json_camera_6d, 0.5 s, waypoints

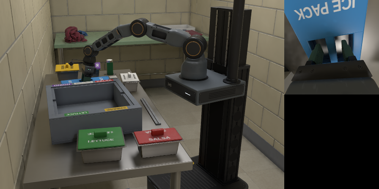R -341 -80 1944, -22 94 26, -33 -32 88, 54. Base. Camera 639, -1 -94 -34
{"arm": {"position": [-0.341, -0.080, 1.944], "rotation": [-0.916, -0.111, -0.387, -0.334, -0.324, 0.885], "gripper": 0.054}, "base": [0.000, 0.000, 0.000]}

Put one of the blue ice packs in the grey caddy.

{"arm": {"position": [-0.342, -0.074, 1.946], "rotation": [-0.915, -0.113, -0.388, -0.334, -0.326, 0.884], "gripper": 0.014}, "base": [0.000, 0.000, -0.001]}
